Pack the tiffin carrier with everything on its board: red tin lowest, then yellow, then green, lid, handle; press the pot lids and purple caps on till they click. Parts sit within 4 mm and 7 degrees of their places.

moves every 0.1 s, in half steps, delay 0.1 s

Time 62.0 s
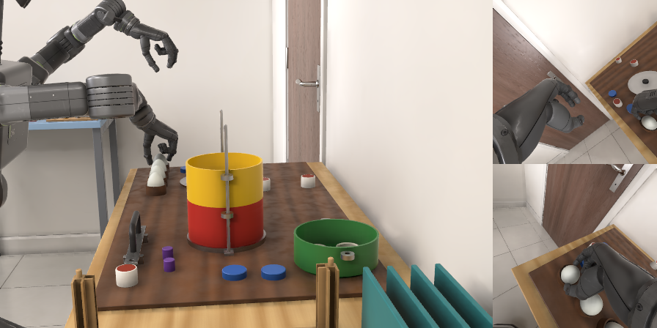C513 R439600687489597521582497557024t515519624i515575626m506543574r490541566l479539560e428542584 L440537721526597497404526509025t515473625i523434625m507433625r490460566l478461559e354523779

Ri500495500
Rt500504500i500497500
Rt500504500i500499500
Rt500501499i500497499
Rt500505499i500492499m500500499r500500499l500500499
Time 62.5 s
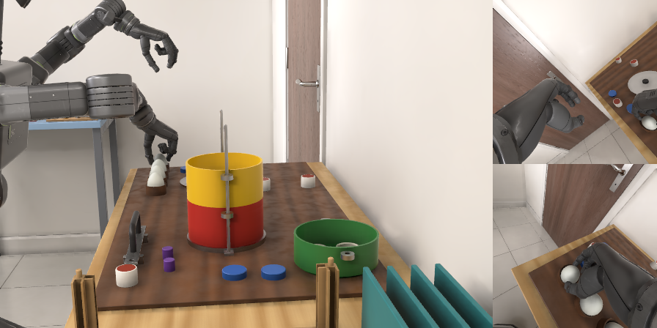C513 R439600687489597521582497557021t515522625i515574626m506543574r490541566l479539560e428542584 L440537721526597497404526509025t515473625i523434625m507433625r490460566l478461559e354523779

Rt500509498i501487497m500500497r500500497l500500497
Rt500511498i501487497l501500497
R499488497i501487497m500500497r500500497
R497470496t501511498i501488498m500500497r500500497l501501497
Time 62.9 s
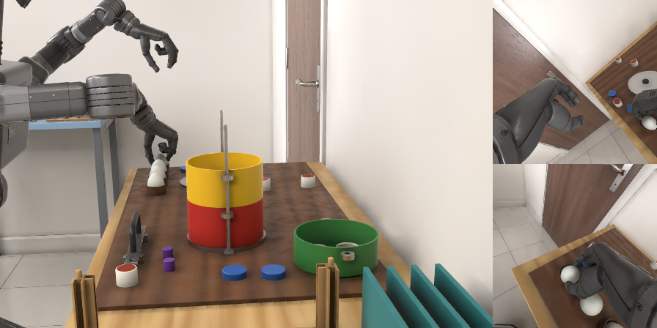C513 R439600687489597521582497557019t515523624i515571625m506543572r490541563l479539557e428541584 L440537721526597497404526509025t515473625i523434625m507433625r490460566l478461559e354523779

R500448491m500500497
R501432480i501490498m500500497r500500497l500500498
R509430457500498500500t501512498m500500497r500500497l500500498e487454459
R515438424497494501500
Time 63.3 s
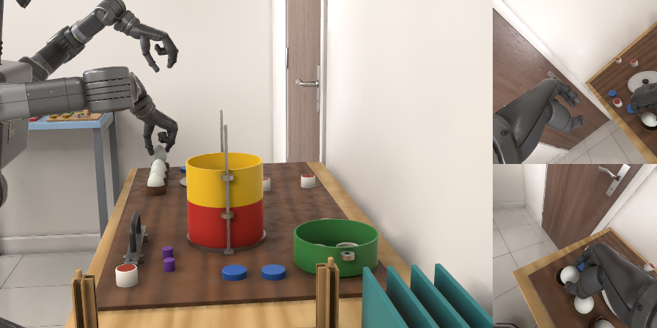C513 R439589685489597521582497557019t515523624i515570625m506543568r490541560l479540554e427534579 L440537721526597497404526509025t515473625i523434625m507433625r490460566l478461559e354523779

R521448400497494501500m500500497r500501497l500501498
R523456392497494501500
R523458392497494501500
R522458394497494501500i502489498m500501498r499501499l500501499e459494411
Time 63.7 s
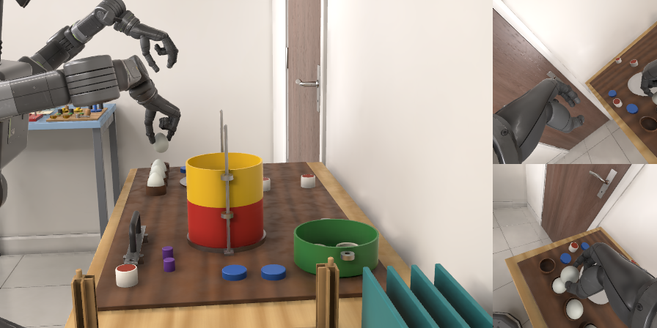C513 R445578662487597518579499561019t515523624i515570625m506543565r491541557l479541552e421531559 L440537720526597497404526509025t515473625i523434625m507433625r490460566l478461559e354523779

R522458394497494501500e454494415
R524456395497494501500e454500424
R523458392497494501500e451502429
R524458390497494501500e449504433
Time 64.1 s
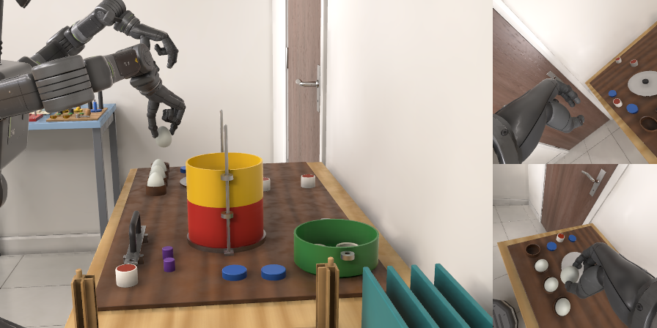C513 R450570641486598516577500564019t515523624i515571625m506544563r490542556l478542551e411531543 L440537721526597497404526509025t515473625i523434625m507433625r490460566l478461559e354523779

R523458392497496501500e453504444
R523460392496496503500e457506453
R522458394496494503500e459506458
R523458392497494501500e462504464
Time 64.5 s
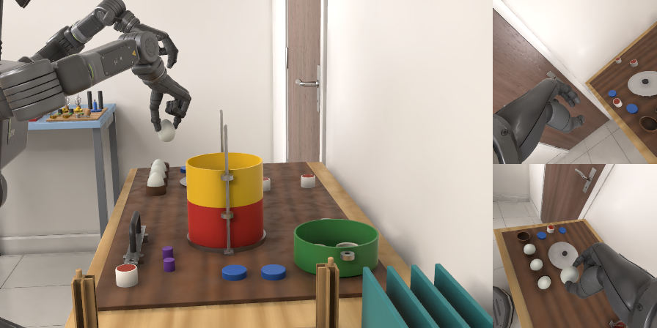C513 R454563621485598514575502566019t515523624i515571625m506544563r490542556l478542551e401532532 L440537720526597497404526509025t515473625i523434625m507433625r490460566l478461559e354523779

R524458395497494501500
R525458393497494501500
R525458393497494501500
R523460392497496501500
